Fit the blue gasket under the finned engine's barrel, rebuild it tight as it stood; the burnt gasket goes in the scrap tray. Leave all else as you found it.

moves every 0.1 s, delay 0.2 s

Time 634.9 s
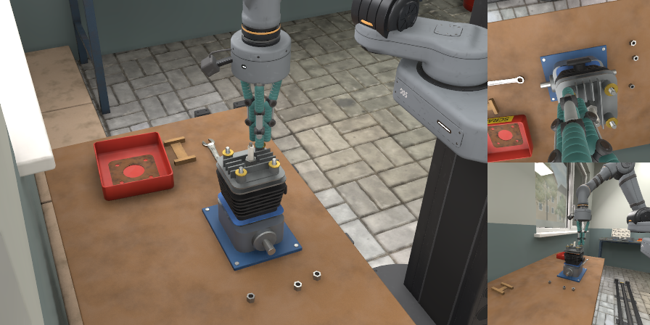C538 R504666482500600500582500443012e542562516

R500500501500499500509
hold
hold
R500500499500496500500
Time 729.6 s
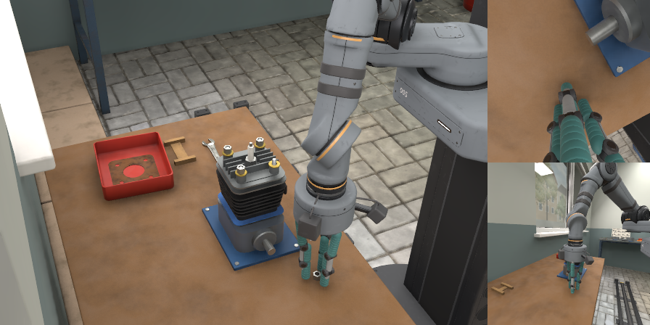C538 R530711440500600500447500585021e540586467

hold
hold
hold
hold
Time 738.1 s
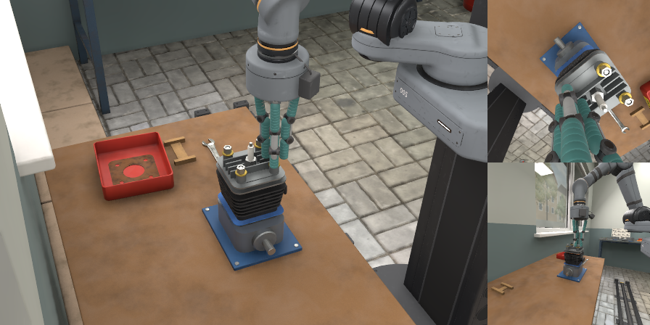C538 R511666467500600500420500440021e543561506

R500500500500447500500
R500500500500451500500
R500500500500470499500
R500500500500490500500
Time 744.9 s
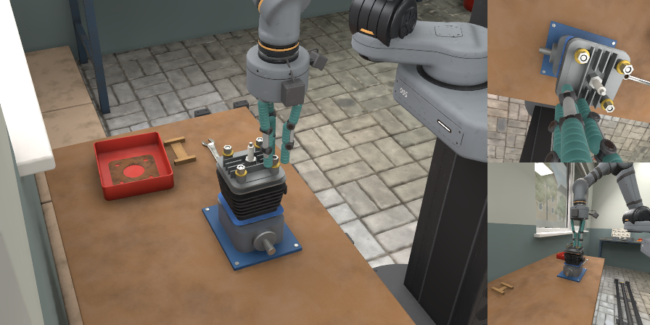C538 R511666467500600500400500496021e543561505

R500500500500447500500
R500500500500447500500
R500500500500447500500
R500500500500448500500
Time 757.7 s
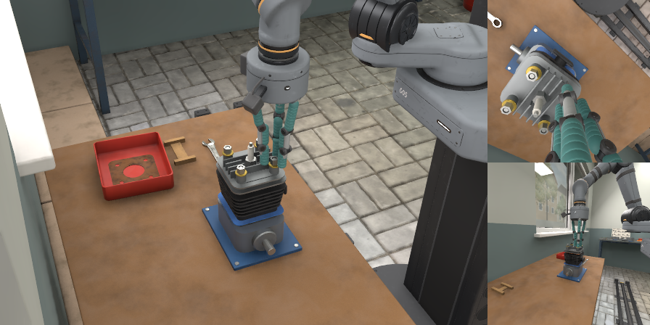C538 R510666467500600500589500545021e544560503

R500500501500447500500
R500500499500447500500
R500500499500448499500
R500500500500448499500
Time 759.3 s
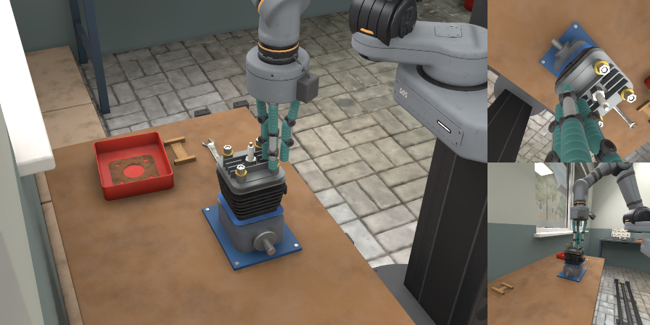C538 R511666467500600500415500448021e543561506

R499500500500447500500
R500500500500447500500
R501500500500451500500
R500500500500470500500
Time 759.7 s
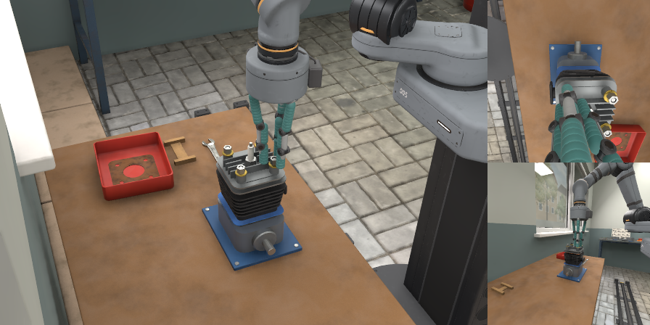C538 R510666467500600500479500402021e543562506

R500500500500490500500
hold
R500500500500500500479
hold
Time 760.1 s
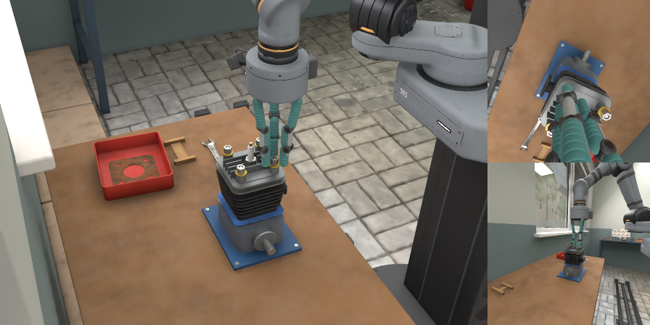C538 R511666467500600500505500400021e543562506

hold
hold
hold
hold
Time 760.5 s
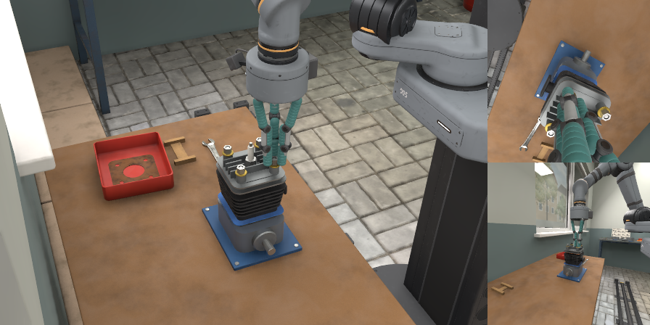C538 R510666467500600500506500400012e543562506

R500500500500504500500
R500500500500522500500
R500500500500542500500
R500500500500550500500e499502501
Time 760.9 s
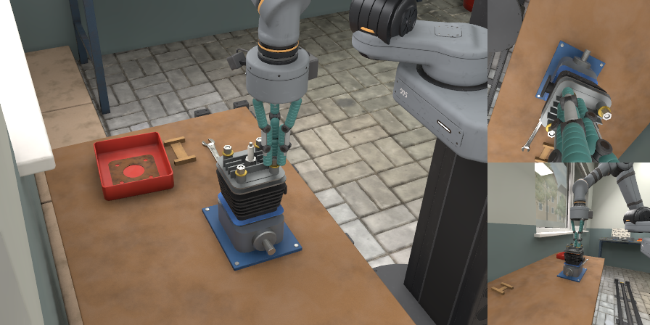C538 R510666467500600500491500400012e543562506

R500500500500552500500
R500500501500552500500
R500500500500552500500
R500500500500552500500
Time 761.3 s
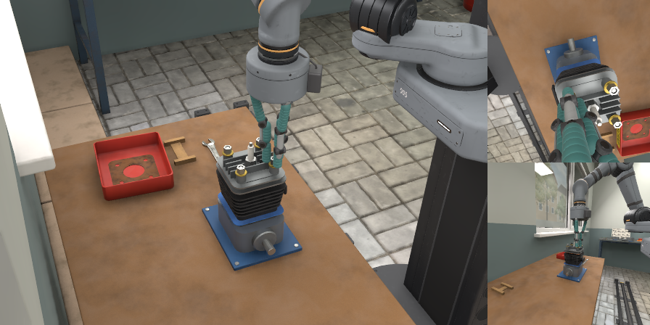C538 R511666467500600500424500435012e543562506

R500500500500552500500
R500500500500552500500
R500500501500552500500
R500500501500552500500
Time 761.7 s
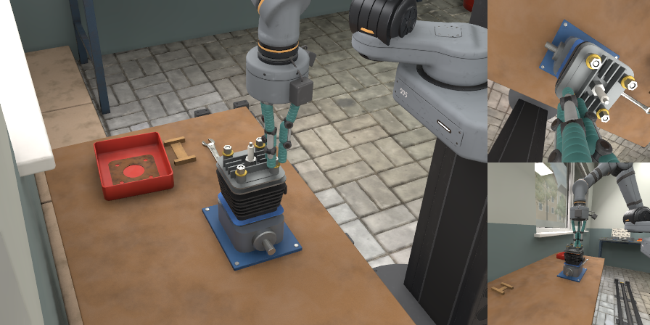C538 R510667467500600500400500509012e543561505

R500500501500552500500
R500500500500552500500
R500500500500553500500
R500500500501552500500
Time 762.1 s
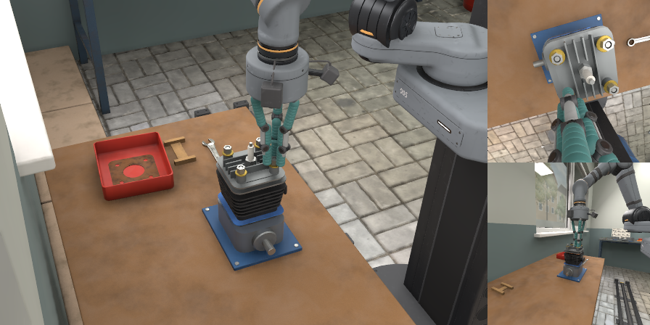C538 R510667467500600500437500577012e543561505

R500500501501552500500e499501501
R500500501500552500500
R500500501500552501500
R500500500500552500500
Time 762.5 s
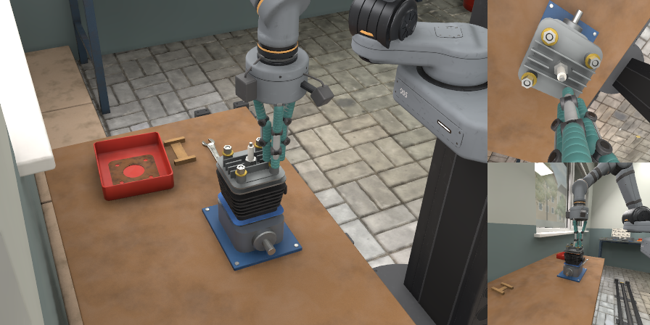C538 R510667467500600500511500599012e543561505

R500500500500552500500
R500500500500552500500
R500500500501551500500
R500500500501544500500
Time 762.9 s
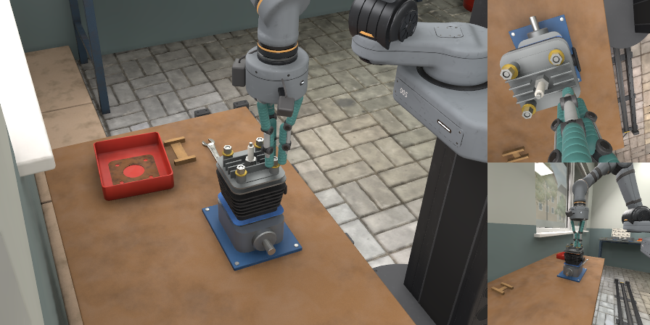C538 R510667467500600499579500562012e543560504

R500500500500537501500
R500500501500534501500
R500500500500531500500
R500500500501519499500
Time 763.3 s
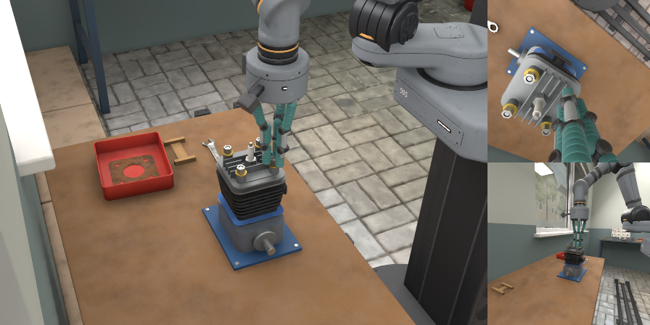C538 R510667467499600500600501507012e544559503

hold
R500500500500501500500
hold
R500500501500501500514
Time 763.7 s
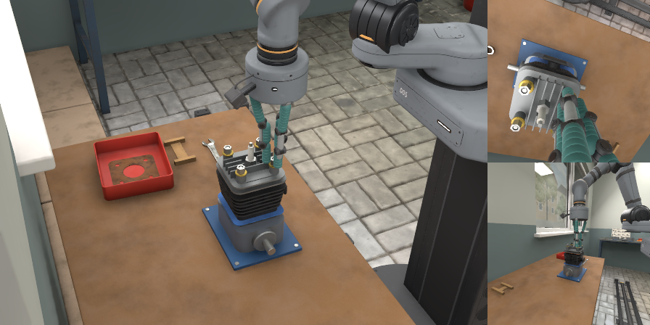C538 R510667467500600500600500490012e544559502

hold
hold
hold
hold
R500500499
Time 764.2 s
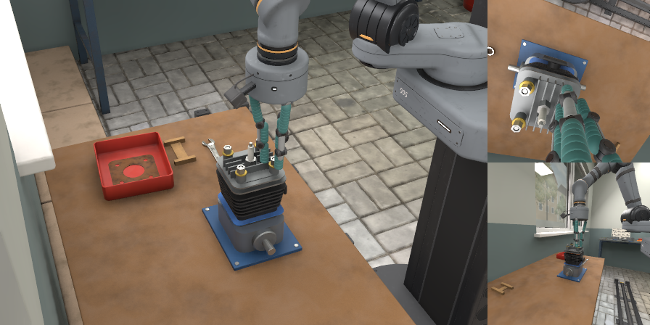C538 R510667467500600500599500489026e544559502

R500498499
R500490500
R500480500
R500470500
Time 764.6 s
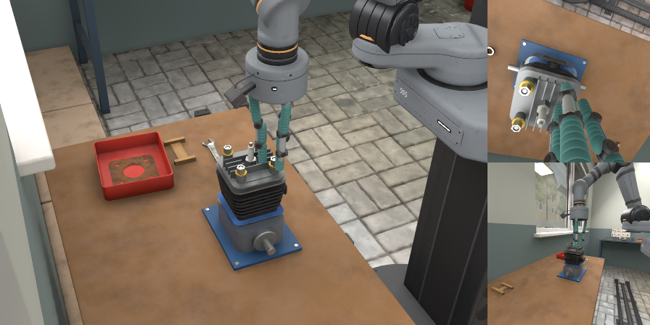C538 R510665467500600500599500489026e545559503

R500465500500497500540
R500466500500482500540
R500470500500467500540
R500472500500460500540
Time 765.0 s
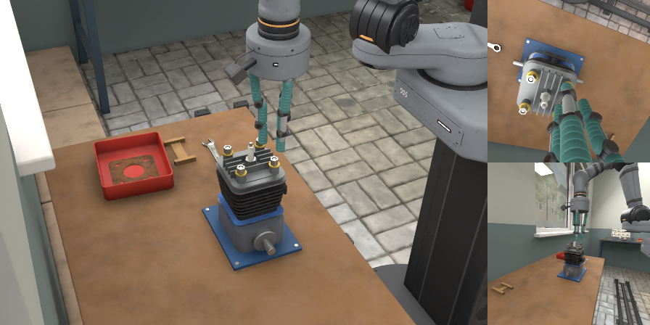C538 R510652467500600500600500495030e550557507

R500473500501459499538
R500477500501466499500
R500484499500475500500
R500492500500486500500
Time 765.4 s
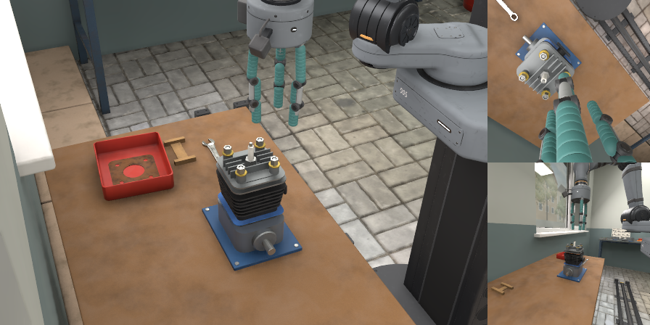C538 R511640467500600500587500550064e551556510

R500497500
hold
hold
hold
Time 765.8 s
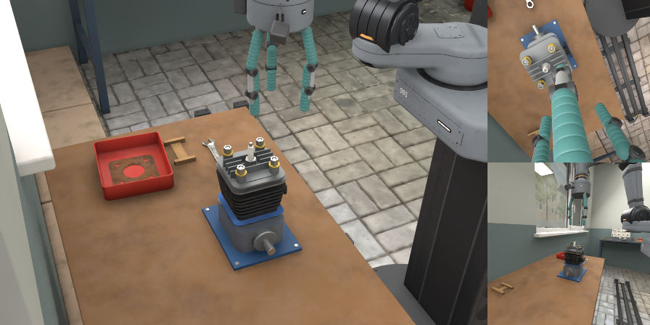C538 R511636467500600500577501564080e551556510

hold
hold
hold
hold
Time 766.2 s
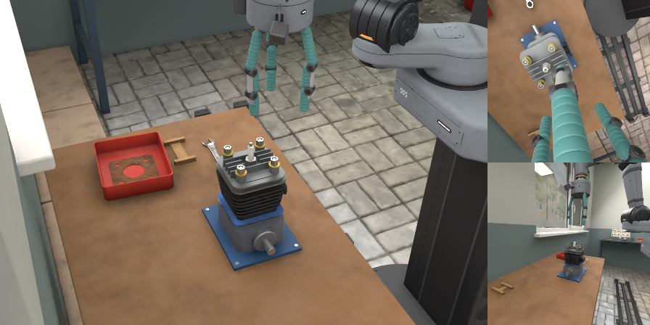C538 R511636467500600500577500564080e551556510

hold
hold
hold
hold
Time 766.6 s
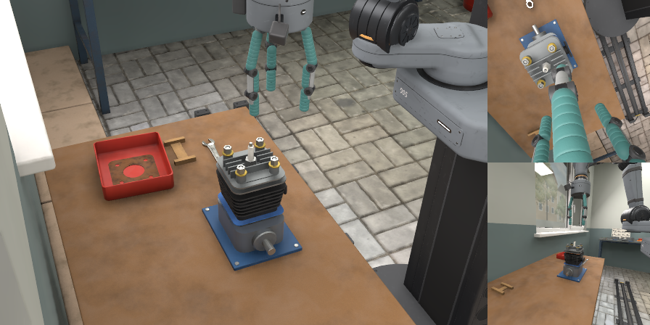C538 R511637467500600500577500564080e551556510

done
